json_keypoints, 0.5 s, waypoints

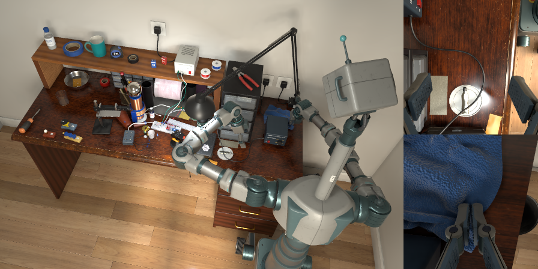R 723 30 18, 33 7 -94, 15 -99 -2, 2. L 429 297 162, 0 -38 -92, -100 -1 0, 91. Base. Camera -686 367 1560, 62 8 -78, 17 -98 3
{"right": {"points": [683.8, 21.6, 131.5, 721.3, 40.9, 18.7, 724.7, 19.0, 18.2]}, "left": {"points": [428.6, 343.0, 272.3, 373.4, 296.4, 161.6, 484.2, 297.2, 161.5]}, "base": [0.0, 0.0, 0.000]}

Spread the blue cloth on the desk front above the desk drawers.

{"right": {"points": [671.6, 17.4, 181.8, 710.4, 39.3, 69.7, 714.1, 15.6, 68.9]}, "left": {"points": [429.7, 343.2, 271.5, 374.6, 296.7, 160.8, 485.4, 297.6, 160.7]}, "base": [0.0, 0.2, 0.000]}
